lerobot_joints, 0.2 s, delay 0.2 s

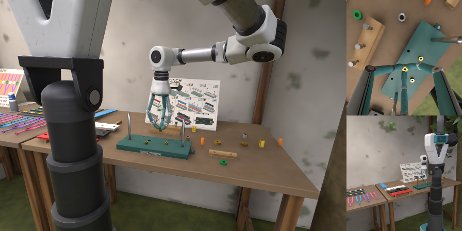R joints 60 44 -85 114 -117 85 69, 366 -104 84, 0 0 -100, -100 -3 0, 8, tips 0 -8 198, 9 7 199, -10 6 199. Torso joints 487. Base. Camera -311 -327 351, 93 23 -29, 25 -97 4
{"j1.pos": 59.5, "j2.pos": 43.5, "j3.pos": -84.8, "j4.pos": 113.9, "j5.pos": -117.2, "j6.pos": 84.6, "j7.pos": 68.7, "grip.pos": 5, "thumb_x.pos": 0.0, "thumb_y.pos": -8.4, "thumb_z.pos": 198.5, "index_x.pos": 9.3, "index_y.pos": 6.7, "index_z.pos": 199.0, "middle_x.pos": -10.2, "middle_y.pos": 5.9, "middle_z.pos": 198.5, "t1.pos": 486.7, "forward.pos": 0.0, "left.pos": 0.0, "turn_left.pos": 0.0}

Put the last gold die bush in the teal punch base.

{"j1.pos": 57.0, "j2.pos": 36.9, "j3.pos": -87.5, "j4.pos": 112.1, "j5.pos": -121.5, "j6.pos": 84.1, "j7.pos": 74.4, "grip.pos": 0, "thumb_x.pos": 0.0, "thumb_y.pos": 2.8, "thumb_z.pos": 194.3, "index_x.pos": -8.4, "index_y.pos": -3.6, "index_z.pos": 191.1, "middle_x.pos": 7.2, "middle_y.pos": -2.6, "middle_z.pos": 191.6, "t1.pos": 487.3, "forward.pos": -0.1, "left.pos": 0.0, "turn_left.pos": 0.0}
